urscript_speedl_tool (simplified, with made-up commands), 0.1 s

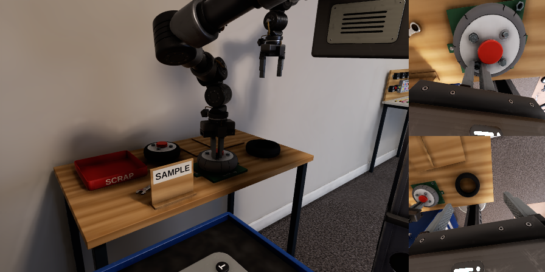R 285 85 1144, 0 100 0, 76 0 65, 110. L 47 339 851, 0 100 0, 96 0 29, 13. Base. Camera 1255, 0 30 95, 100 -1 0

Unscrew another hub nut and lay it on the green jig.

right: speedl(in_tool([0.000, 0.000, 0.000, 0.00, 0.00, 0.00]), a=5)
right: rq_move(0)
left: speedl(in_tool([-0.004, -0.004, 0.000, -0.03, 0.00, 2.02]), a=5)
left: rq_move(191)
set_base([0.000, 0.000, 0.00])
